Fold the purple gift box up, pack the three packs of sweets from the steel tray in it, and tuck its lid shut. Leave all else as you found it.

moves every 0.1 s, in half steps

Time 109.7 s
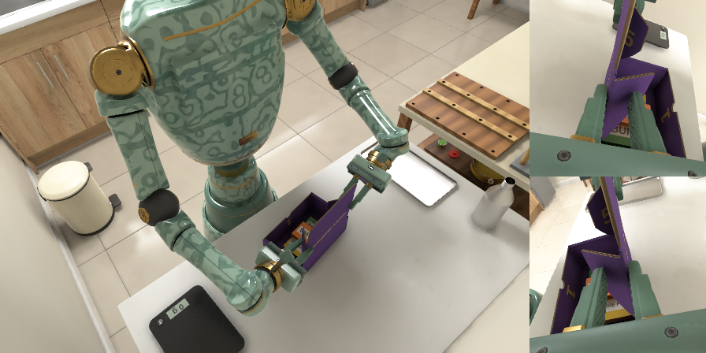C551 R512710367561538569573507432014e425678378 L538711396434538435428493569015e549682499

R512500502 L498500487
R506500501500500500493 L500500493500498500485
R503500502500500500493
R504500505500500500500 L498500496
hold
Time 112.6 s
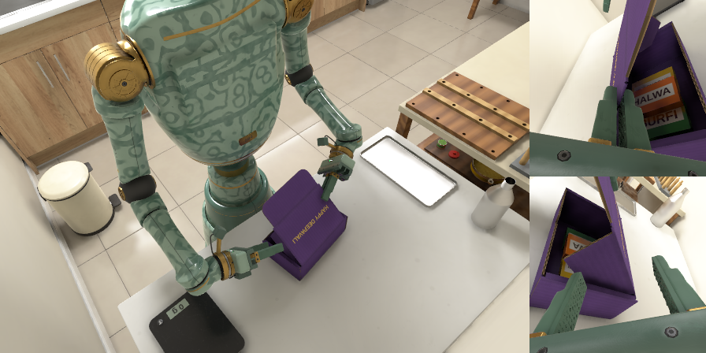C551 R490718370583531546553430452068e402690403 L525718406457525414453576546005e515689516

R473452471514516572507e449474441
R487440486516520585500e461458411
R494436494516522590506e486444384
R504436509509522588500e524432373
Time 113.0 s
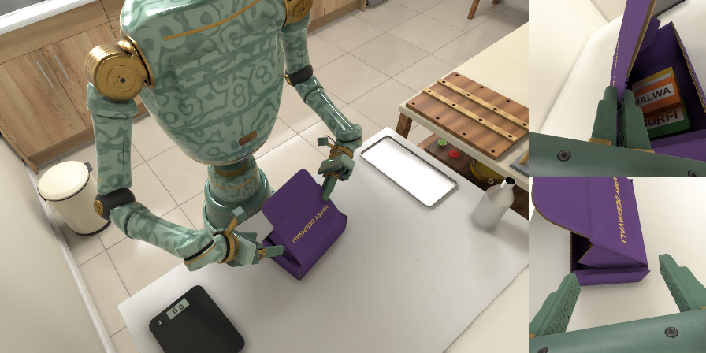C551 R488705368557572541574477437081e395682386 L525718406456525414453576546005e515689516

R516438525497522586503e563424375
R539448545478516570500e598432402
R560462564465506554500e628442433
R572474576463500541500e646448462
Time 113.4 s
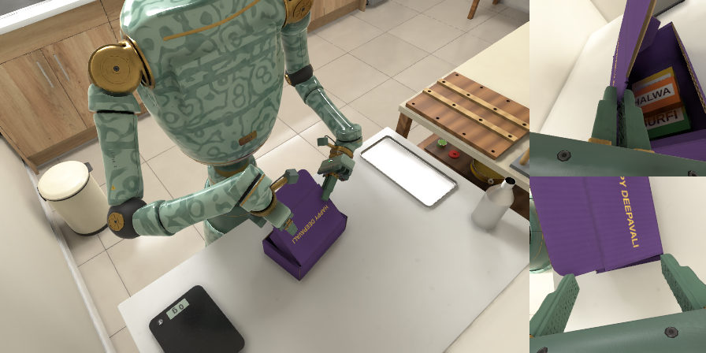C551 R497696379519596521573500431084e414668365 L525718406456525414453576546005e515689516

R574486577465500533500e649450486
R577504579474500525500e639464515
R577518579483500518500e621482539
R566522570489500512500
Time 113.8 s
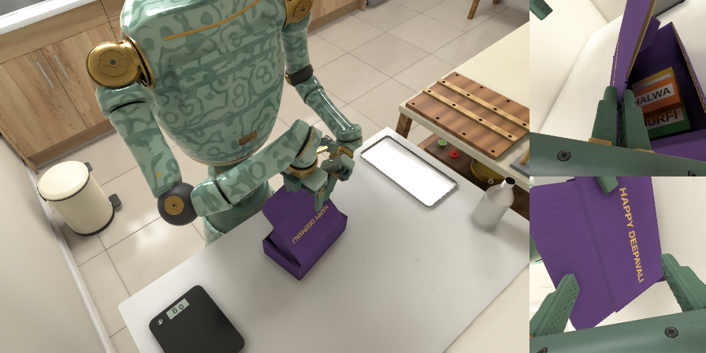C551 R513697395502600503573500432084e443660367 L525718406456525414453576546005e515689516

R549520556492500507500
R526510531
R509504512500502500500
hold
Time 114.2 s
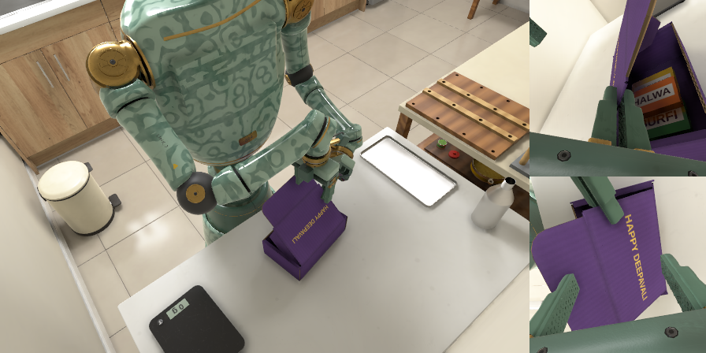C551 R518699400500600499572500431084e453659373 L525718406456525414453576546005e515690516

hold
hold
hold
R497500501
R497498501
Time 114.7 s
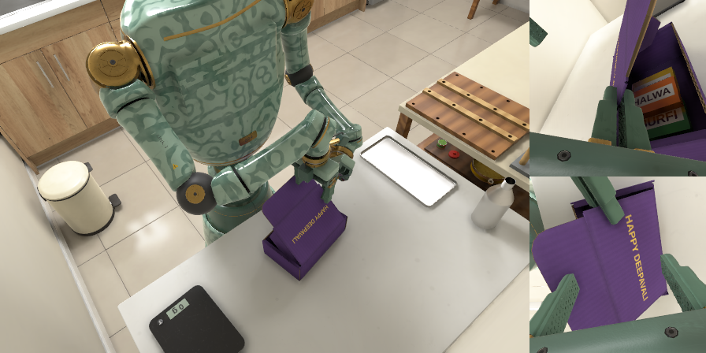C551 R518699400500600500572500431084e453659373 L525718406456525414453576546005e515690516

R499498502
hold
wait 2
R495508504
R492516507
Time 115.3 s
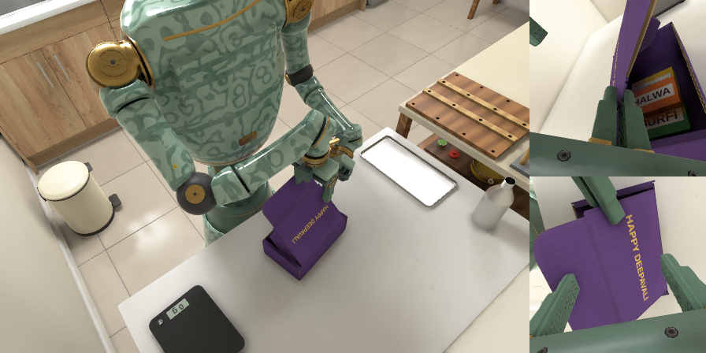C551 R518700401500600500572500431084e452659373 L525718406456525414453576546005e515690516

R488522509
R487524511
R488528514
R490530510e486526517
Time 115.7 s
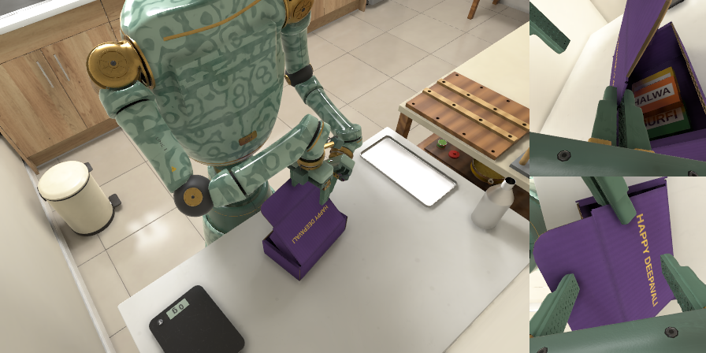C551 R515705403500600500572500431084e450663374 L525718407456525414454576546005e515690516

R494534506
R498538503
R501538498
R506534494
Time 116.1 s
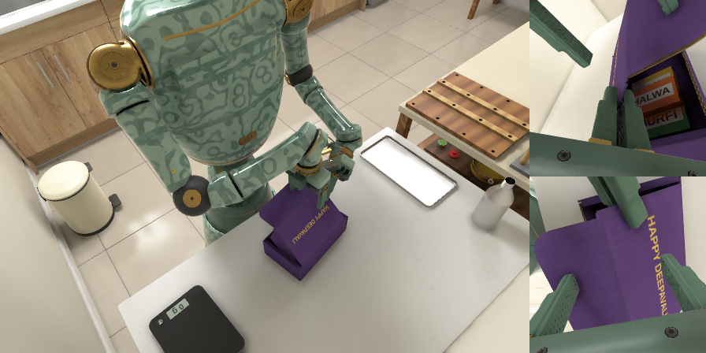C551 R514712404499600501573501431085e448668377 L525718407457525413454576545005e515689516

R510532490
R512530486
R513524485
R516520484
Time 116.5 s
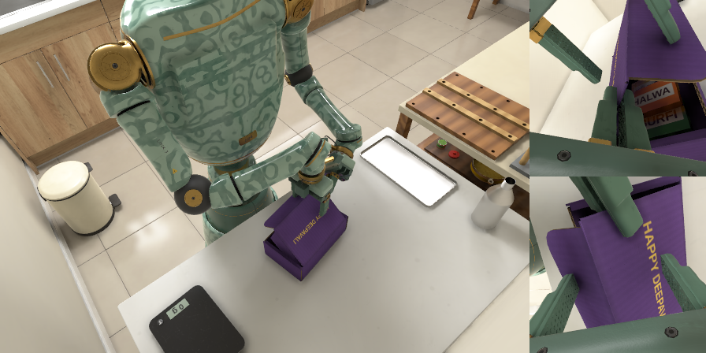C551 R516718402499600501573501431085e448669380 L525718406457525413453576545005e515689516

R515514486
R510508490
R498496499
R488488509501500503503
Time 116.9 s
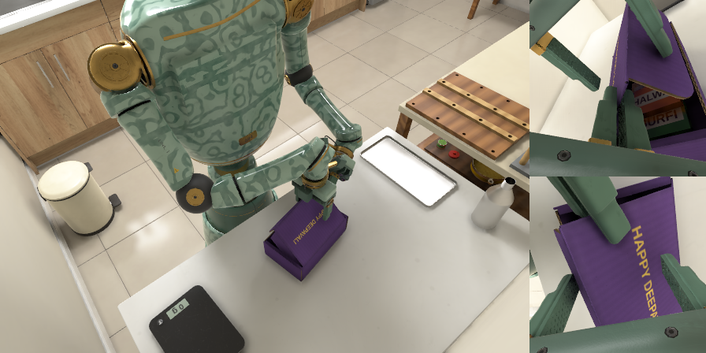C551 R518719401499600501573501431085e448670380 L526718406457525413453576545005e515689516

R483488513519500520500 L496500502
R485492514535500536500
R492494509527500529500 L495500497
L491500495499500502517
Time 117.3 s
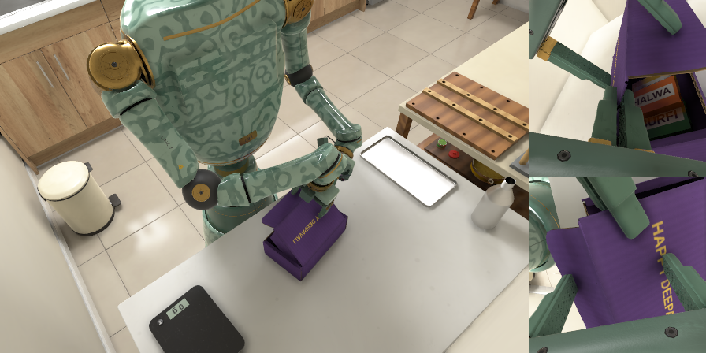C551 R515718403481597517570525433088e454666380 L525718406457525413453576545005e515689516

R499496502 L493502500
L498504508499500502526
L507506516
L513504517500500500513
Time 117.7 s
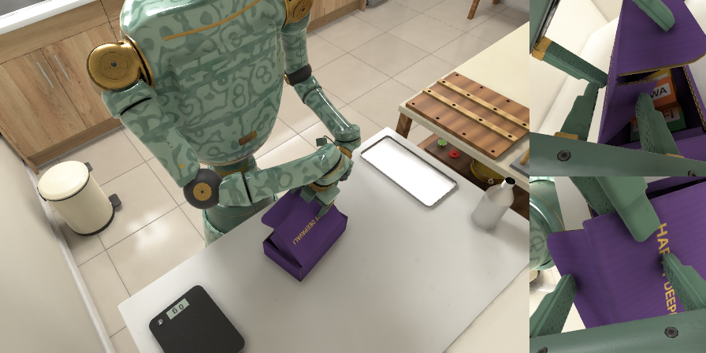C551 R515717403481596518570526434088e454665380 L525719408457525413452575545039e514689517

L515500513
L516500509500502500510
L510512506
L503524502
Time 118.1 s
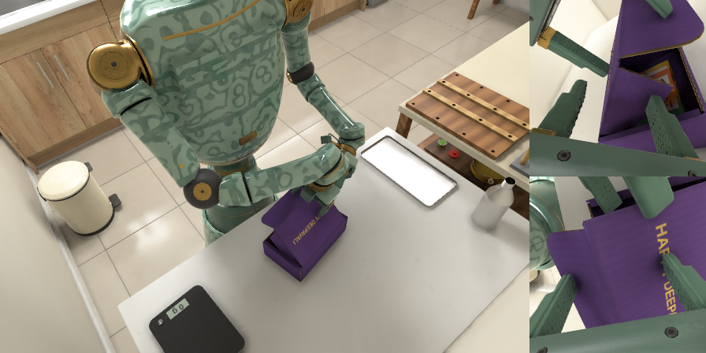C551 R515717403481596518570526434088e454665380 L528720410456525414453575546062e517689518

L500524500
L500520500
hold
hold
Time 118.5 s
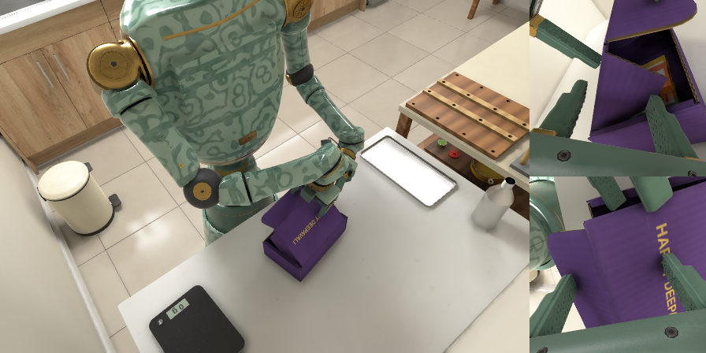C551 R514717403481597518570526434088e454665380 L528724410456524413452575545061e516689516

L500508500
hold
R501502498
R502504497495500493500
R503508495489500487497
